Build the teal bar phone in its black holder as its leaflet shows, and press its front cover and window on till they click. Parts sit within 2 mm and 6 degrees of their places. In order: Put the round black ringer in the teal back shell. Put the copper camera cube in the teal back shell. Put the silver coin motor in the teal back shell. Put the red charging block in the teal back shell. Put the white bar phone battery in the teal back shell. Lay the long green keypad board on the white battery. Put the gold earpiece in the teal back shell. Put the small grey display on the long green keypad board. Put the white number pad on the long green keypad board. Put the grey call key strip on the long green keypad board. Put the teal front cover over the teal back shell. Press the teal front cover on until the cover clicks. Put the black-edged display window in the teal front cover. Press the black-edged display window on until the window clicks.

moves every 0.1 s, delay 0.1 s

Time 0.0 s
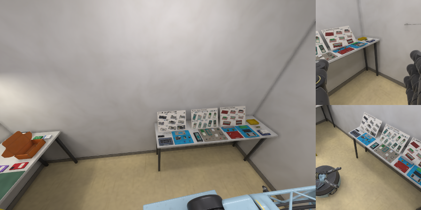C534 R710736306563509577575515436152t500408676i530590678m500590678r470590678e669617277

hold
Ri500503499r500503499
Ri500513494r500513494
Ri500520490r500520490
Ri500528483r500528483
Ri500522485r500522485
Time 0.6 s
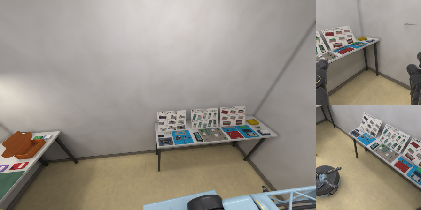C534 R710736306563509577575515436152t500408676i530610668m500590678r470610668e669617277

Ri500512491r500512491
Ri500506495r500506495
Ri500503497r500503497
hold
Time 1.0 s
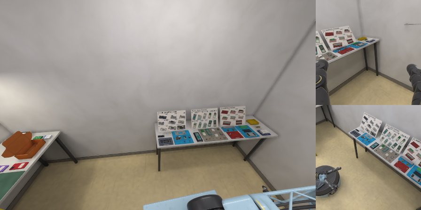C534 R710736306563509577575515436152t500407676i530623659m500590678r470623659e669617277

R500497500t500504500m500497500
R500492500t500507500m500493500
R499491500t500510500m500490500
R499495500t500510500m500490500
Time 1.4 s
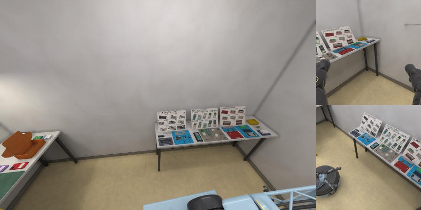C534 R710734306563509577575515436145t500414676i530621660m500583679r470621660e669615277

Rt500510499m500490499
Rt500508499m500490499
Rt500507499m500489499
Rt500506500m500489500
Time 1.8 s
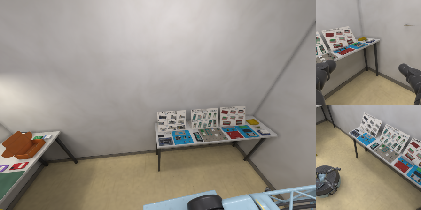C534 R710734306563509577575515436121t500425676i530621660m500569678r470621660e669614277

Rt500507500m500489500
Rt500508500m500489500 B503500498
Rt500508500m500489500 B510500495
Rt500509500m500489500 B520500490
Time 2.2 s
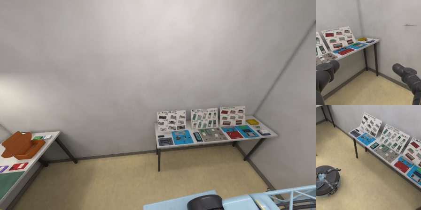C534 R710734307563508577575515436100t500433676i530621660m500556678r470621660e669614278

Rt500509500m500488498 B529500485
Rt500509500m500488492 B537499480
Rt500509500m500488488 B545499476
R500500499t500509500m500490485 B552499473
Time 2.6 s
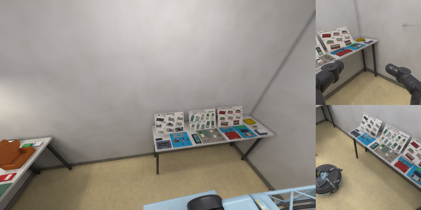C534 R710734307563508577575515436075t500442676i530621660m500540670r470621660e669614278

Rt500509500m500490490 B559499471
Rt500510495m500491494 B565498467
Rt500511490m500490498 B569498464
Rt500511486m500490500 B572497463
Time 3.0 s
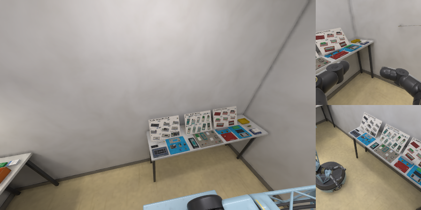C534 R710734306563509577575515436051t500454672i530621660m500528660r470621660e669614277

R500500500t500510486m500495500 B574497463
Rt500510490m500495500 B575497463
Rt500508495m500496500 B575498463
Rt500507499 B574497463
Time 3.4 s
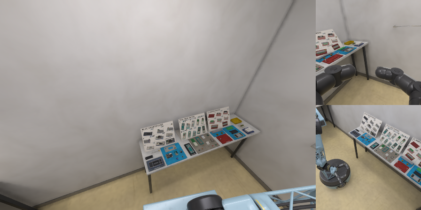C534 R710734306563509577575515436031t500467657i530621660m500521660r470621660e669614277

Rt500506501 B571498463
Rt500506501 B567498466
Rt500506500 B562498469
Rt500505500 B557498471
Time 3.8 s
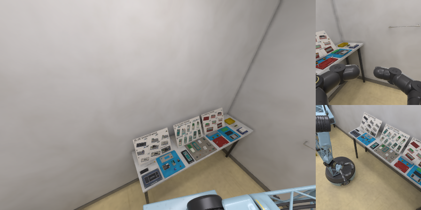C534 R710734306563509577575515436022t500474658i530621660m500519660r470621660e669614277

Rt500505500 B550499476
Rt500501499m500496498 B542499480
Rt500500499m500499500 B534499482
R500499499t500500499 B525499487
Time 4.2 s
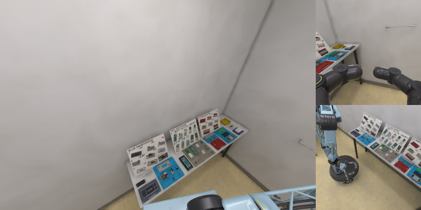C534 R710734306563509577575515436017t500477658i530621660m500517659r470621660e669614277

Rt500502500i500505496m500502501r500505496 B516500493
hold
Ri500503497m500501500r500503497
R500500499
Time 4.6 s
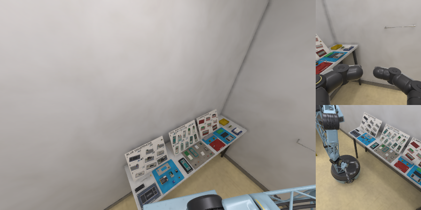C534 R710734306563509577575515436017t500478658i530625657m500519660r470625657e669614277

hold
hold
hold
hold
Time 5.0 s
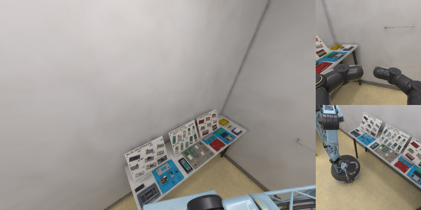C534 R710734306563509577575515436017t500479657i530625657m500519660r470625657e669614277

hold
R500500501499500500500
R501500503498500499500
R501501505497499499500
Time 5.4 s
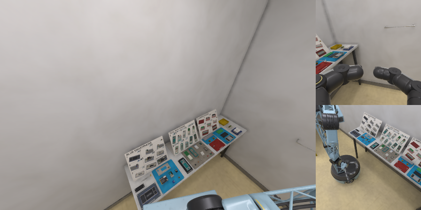C534 R710734307563509577576514436017t500479657i530625657m500519660r470625657e669614278

R501501507495499498500e499495504
R502501509493499498500e498492507
R503502511492499498500e497489511
R503502514491499498500e496489514
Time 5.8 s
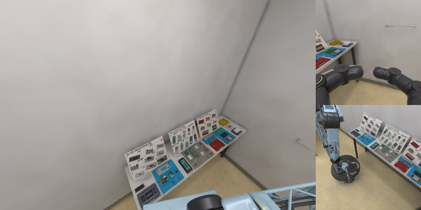C534 R711735310562514577577507436017t500479657i530625657m500519660r470625657e668612281

R503502515489498497500e496488512
R503502516488498496500e495485515
R502503517486497496500e494485517
R502503519485497496500e493484518
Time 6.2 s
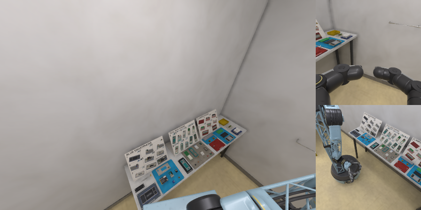C534 R712736317561523576579492439017t500479657i530625657m500519660r470625657e666606287

R502501520484496495500e492481519
R500502520483496495500e490480523
R500502522482495495500e489479523
R498502523481494495500e487477524
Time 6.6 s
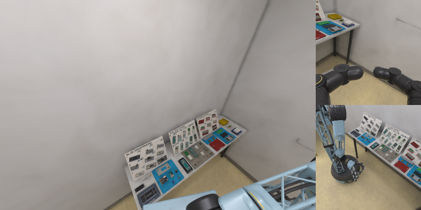C534 R713738325559536573581473448017t500479657i530625657m500519660r470625657e663599295

R497500523480494495500e485475525
R496500522479493495500e484475525
R494499522479492494500e483474525
R492499522478491494500e481474525
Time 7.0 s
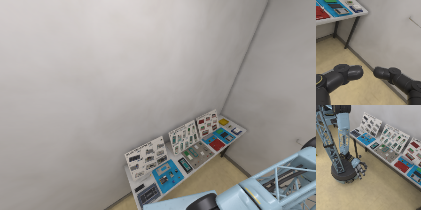C534 R711739334555551566582454467017t500479657i530625657m500519660r470625657e657590305

R489498522478491495500e478472526
R488496521478490495500e477473525
R489493518478490495500e475471524
R493490516478491495500e474470521
